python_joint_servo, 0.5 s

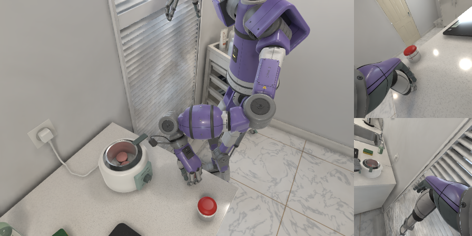R joints 161 23 -104 123 -71 75 -85, 294 10 1328, 0 0 -100, 100 0 0, 96, tips 15 -12 123, 21 106 124, 4 106 125, -13 107 122. L joints 49 55 -53 81 38 -110 141, 390 476 926, 4 8 -100, 54 -84 -4, 7, tips 13 -44 123, 21 -66 126, 4 -66 125, -12 -50 119. Torso joints 537. Camera 522 907 1675, -15 -70 -70, -98 22 0
right.servo_j([2.805, 0.397, -1.807, 2.146, -1.236, 1.310, -1.487])
right.gripper.move(0.096)
right.move_thumb(0.015, -0.012, 0.123)
right.move_index(0.021, 0.106, 0.124)
right.move_middle(0.004, 0.106, 0.125)
right.move_ring(-0.013, 0.107, 0.122)
left.servo_j([0.859, 0.958, -0.930, 1.417, 0.655, -1.912, 2.461])
left.gripper.move(0.007)
left.move_thumb(0.013, -0.044, 0.123)
left.move_index(0.021, -0.066, 0.126)
left.move_middle(0.004, -0.066, 0.125)
left.move_ring(-0.012, -0.050, 0.119)
torso.move(0.537)

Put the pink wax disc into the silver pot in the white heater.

left.servo_j([0.834, 0.974, -0.869, 1.468, 0.701, -1.849, 2.499])
left.gripper.move(0.012)
left.move_thumb(0.015, -0.039, 0.124)
left.move_middle(0.004, -0.067, 0.125)
left.move_ring(-0.012, -0.050, 0.118)
